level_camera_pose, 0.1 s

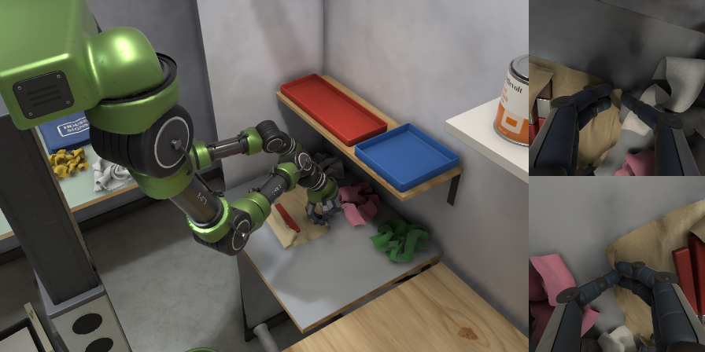R 105 1078 1072, 4 100 2, -99 4 -11, 0, tips 0 -4 139, 12 8 142, -12 7 143. L 27 1079 1253, 6 100 3, 80 -7 59, 13, tips 0 15 143, 12 -15 145, -12 -15 145. Base. Camera 1997, -4 64 77, 100 7 0
R526770518504600502401504489000t500500500i500500500m500500500 L507770563506600503580493559013t500500500i500500500m500500500 B500500500

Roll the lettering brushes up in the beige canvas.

R528770518t500498503i500500502m500500501 L508770564506600503580493559012t500501501
